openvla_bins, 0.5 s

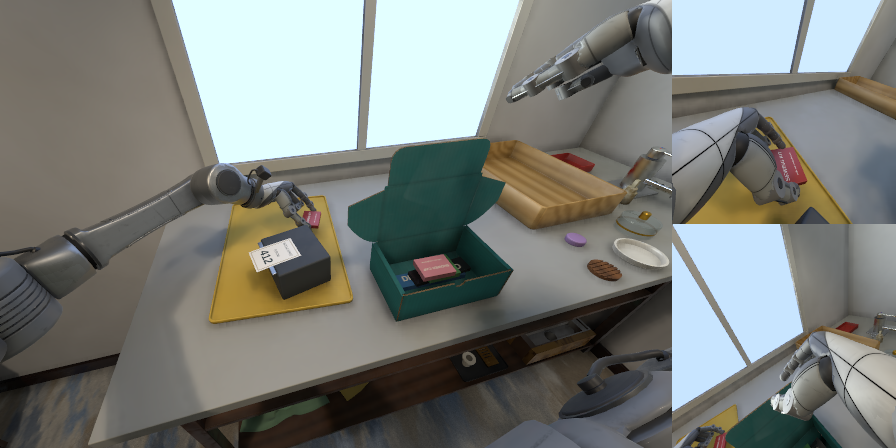R 247 -180 357, -63 23 74, 57 -51 64, 12, tips 15 30 134, 16 71 135, 7 47 80, -11 44 72. L -67 -21 681, 69 62 38, -9 58 -81, 35, tips 13 -15 134, 16 -86 135, 7 -47 72, -11 -44 64. Base. Head -22 38. Camera 462, 0 -78 -62

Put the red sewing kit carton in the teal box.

128 128 128 128 128 128 31 128 128 128 128 128 128 128 128 128 128 128 128 132 111 60 130 120 120 51 128 128 128 128 128 128 128 127 126 128 126 126 128 128 128 128 128
